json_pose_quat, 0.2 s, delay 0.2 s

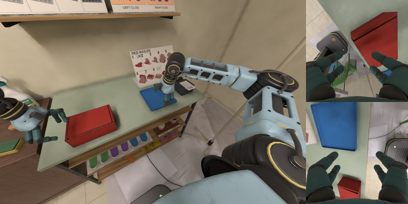R 478 -278 169, 29 1 -96, -96 2 -29, 86, tips 19 -51 131, 19 51 131, -19 51 131, -19 -51 131. L 507 211 166, 0 -26 -97, 86 -50 13, 59, tips 19 38 120, 19 -37 120, -19 -38 120, -19 38 120. Base. Head -29 45. Camera 126 -19 548, 62 -36 -70, -48 -87 1
{"right": {"position": [0.478, -0.278, 0.169], "rotation": [0.106, -0.693, 0.706, -0.098], "gripper": 0.086, "thumb": [0.019, -0.051, 0.131], "index": [0.019, 0.051, 0.131], "middle": [-0.019, 0.051, 0.131], "ring": [-0.019, -0.051, 0.131]}, "left": {"position": [0.507, 0.211, 0.166], "rotation": [0.114, 0.863, 0.488, -0.066], "gripper": 0.059, "thumb": [0.019, 0.038, 0.120], "index": [0.019, -0.037, 0.120], "middle": [-0.019, -0.038, 0.120], "ring": [-0.019, 0.038, 0.120]}, "base": [0.000, 0.000, 0.000], "head": [-0.506, 0.777]}

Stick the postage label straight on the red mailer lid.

{"right": {"position": [0.483, -0.443, 0.171], "rotation": [0.213, -0.673, 0.676, -0.212], "index": [0.019, 0.052, 0.131]}, "left": {"rotation": [0.114, 0.863, 0.488, -0.065], "index": [0.019, -0.037, 0.119], "ring": [-0.019, 0.037, 0.120]}, "head": [-0.503, 0.779]}
